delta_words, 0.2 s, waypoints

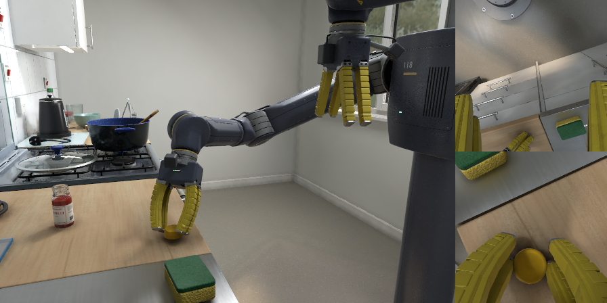R -122 329 668, -12 85 -51, -97 1 24, 35. L 221 83 646, 0 100 0, 9 0 -100, 110. Camera 1255, 0 22 98, 100 -1 0

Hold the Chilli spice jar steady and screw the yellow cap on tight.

R right 2 down 9 near 1 tipaway 0 close 9
